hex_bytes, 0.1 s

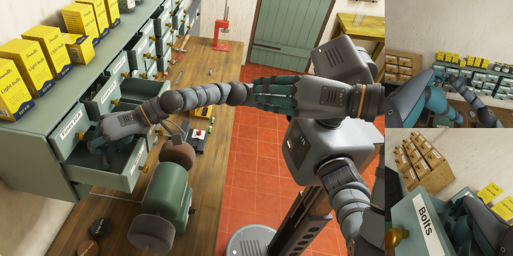R -219 513 431, -59 80 -11, -65 -55 -52, 8, tips 18 30 106, 18 63 108, 7 43 70, -10 41 61, -22 40 56. L 192 314 446, -37 57 73, 92 33 21, 96, tips 15 12 123, 21 -106 124, 4 -106 125, -13 -107 122, -28 -104 102. Camera 1868, 2 70 72, 100 -3 0

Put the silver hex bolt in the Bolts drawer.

7E68107967CD8037F5ED4800800800800800800800800800800800800800800800804802803800800800000800800800800800800800800800800800800800800800
